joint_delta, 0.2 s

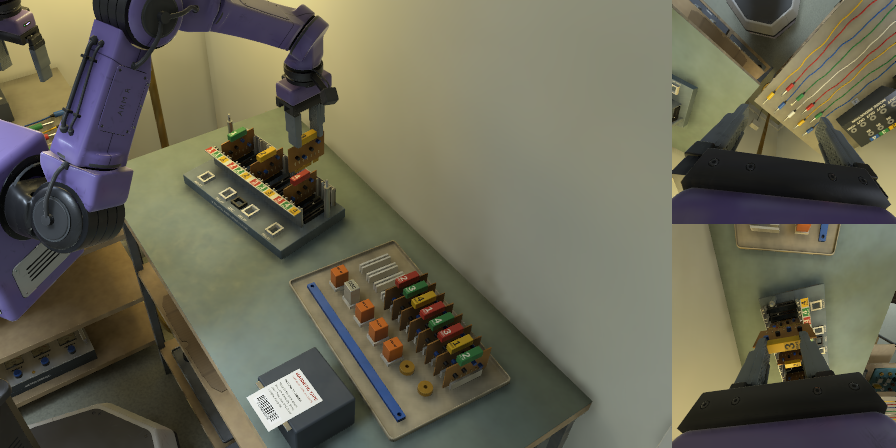R joints 149 5 -16 92 23 -67 -67, 522 -375 227, -1 -1 -100, -92 40 0, 43. L joints 137 53 56 114 85 103 -160, 443 217 266, 0 0 -100, 0 100 0, 94. Torso joints 743. Base. Camera -435 -858 1018, 66 29 -69, 40 -91 0

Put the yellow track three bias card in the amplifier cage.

R460469548479509522524487 B500500500
